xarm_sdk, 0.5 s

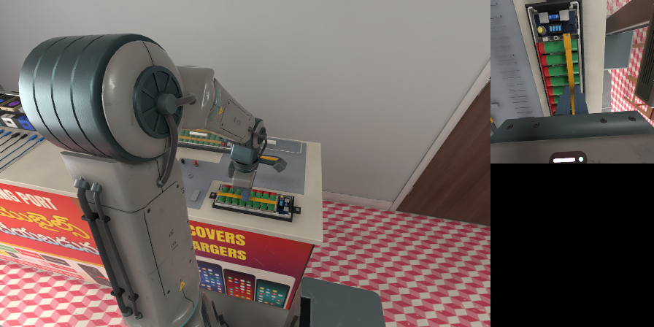R 36 -366 51, 0 -1 -100, 0 100 -1, 7. Base. Head -77 42. Camera -59 69 583, 16 -72 -68, -98 -22 0
arm.set_servo_cartesian([36.3, -366.1, 51.4, -179.7, 0.1, -179.9])
arm.set_gripper_position(53)
base.move(0.0, 0.0, 0.0)
head.move(-77.4, 42.5)

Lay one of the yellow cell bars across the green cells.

arm.set_servo_cartesian([36.6, -366.1, 34.3, -180.2, 0.0, -179.5])
arm.set_gripper_position(0)
